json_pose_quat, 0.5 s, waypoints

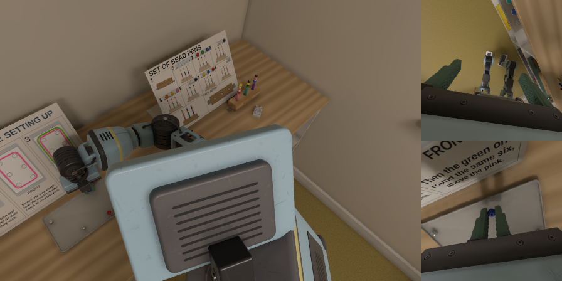R 595 -291 815, 1 0 -100, -81 -59 -1, 14. L 340 135 1044, 0 0 -100, 0 -100 0, 110. Base. Camera 216 66 1741, -4 -55 -83, -100 -5 8
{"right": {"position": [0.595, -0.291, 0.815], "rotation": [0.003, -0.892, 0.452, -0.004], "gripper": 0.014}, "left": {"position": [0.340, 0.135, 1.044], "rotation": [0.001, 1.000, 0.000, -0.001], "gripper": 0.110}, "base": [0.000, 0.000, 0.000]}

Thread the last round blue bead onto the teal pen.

{"right": {"position": [0.515, -0.363, 0.846], "rotation": [0.003, -0.861, 0.508, -0.002], "gripper": 0.000}}
